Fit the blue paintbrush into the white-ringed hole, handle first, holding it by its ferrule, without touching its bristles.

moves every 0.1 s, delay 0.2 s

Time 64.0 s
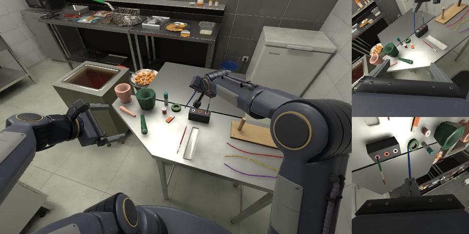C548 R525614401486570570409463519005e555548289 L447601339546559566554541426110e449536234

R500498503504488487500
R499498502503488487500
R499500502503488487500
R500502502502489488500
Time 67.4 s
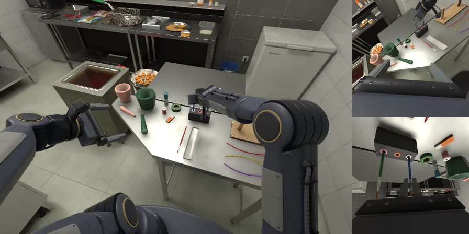C548 R525633405487569572402500483018e553555297 L447601339546559566554540426110e449536234

hold
hold
R501496493
R503491482
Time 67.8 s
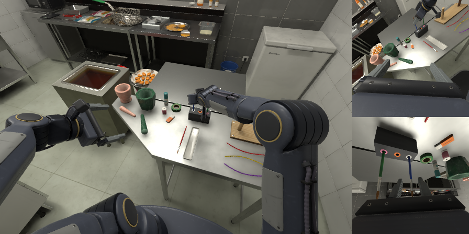C548 R524633405487569572402500483042e553555297 L447601339546559566554541426110e449536234

R505485471
R506480465
R507479464
R507477465
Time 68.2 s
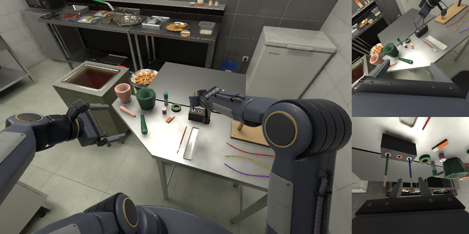C548 R526628396487568572402500483042e553549291 L447601339546559566554541426110e449536234

R505478470
R504483477
R503490485
hold
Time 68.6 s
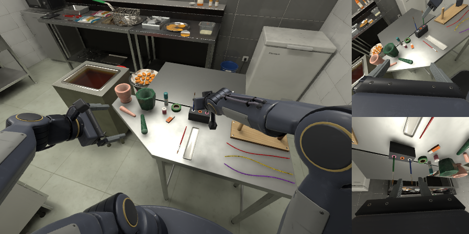C548 R528619383487568572402500483042e556540278 L447601339546559566554540426110e449536234

hold
hold
hold
hold
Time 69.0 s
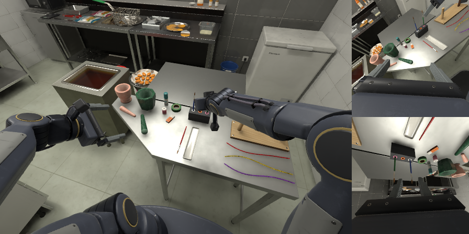C548 R529618380487569572402500483042e557538274 L447601339546559566554541426110e449536234

hold
hold
hold
hold
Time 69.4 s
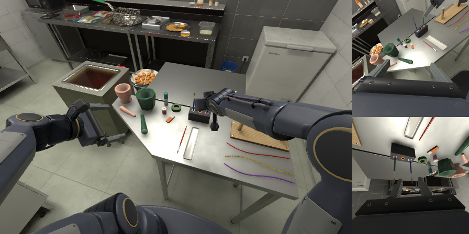C548 R529618380487569572402500483042e557538274 L447601339546559566554541426110e449536234

hold
hold
hold
hold
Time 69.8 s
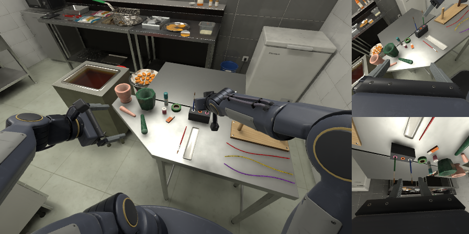C548 R529618380487569572402500483042e557538274 L447601339546559566554541426110e449536234

done
